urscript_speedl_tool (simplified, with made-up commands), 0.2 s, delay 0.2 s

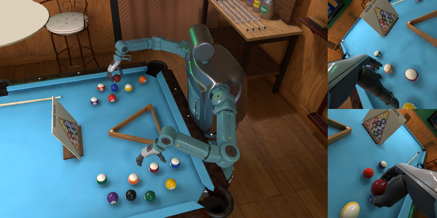R -310 1164 1544, 14 99 9, -83 17 -53, 51, tips 15 13 124, 21 79 126, 4 79 125. L -45 1134 829, 17 99 -1, 99 -17 -3, 96, tips 15 12 123, 21 -106 124, 4 -106 125. Base. Camera 2063, 1 68 73, 100 -1 0

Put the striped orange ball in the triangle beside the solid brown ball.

right: speedl(in_tool([0.000, 0.000, 0.000, 0.00, 0.00, 0.00]), a=5)
right: rq_move(158)
right: set_thumb([0.000, 0.000, 0.000])
right: set_index([0.000, 0.000, 0.000])
right: set_middle([0.000, 0.000, 0.000])
left: speedl(in_tool([0.003, -0.170, 0.100, 0.25, 0.09, 0.38]), a=5)
left: rq_move(0)
left: set_thumb([0.000, 0.000, 0.000])
left: set_index([0.000, 0.000, 0.000])
left: set_middle([0.000, 0.000, 0.000])
set_base([0.001, 0.002, 0.00])
